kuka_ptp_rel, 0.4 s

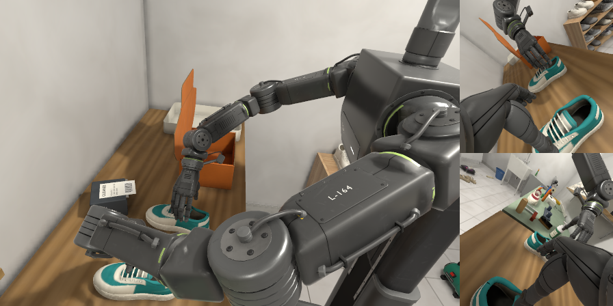R joints 62 22 -90 75 98 -45 -48, 490 23 140, -5 3 -100, 3 100 3, 81, tips 13 -10 103, 18 89 104, 3 90 105, -10 90 102, -24 88 86. L joints 64 41 -87 62 118 -55 -78, 563 211 153, 0 0 -100, -15 99 0, 81, tips 13 10 103, 18 -89 104, 3 -90 105, -11 -90 102, -24 -88 86. Torso joints 887. Base. Camera 325 591 704, 10 -85 -52, -98 -19 11

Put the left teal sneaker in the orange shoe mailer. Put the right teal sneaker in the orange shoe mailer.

R: PTP_REL {A1 6.13, A2 0.65, A3 -7.88, A4 -2.84, A5 8.60, A6 3.68, A7 -3.66}
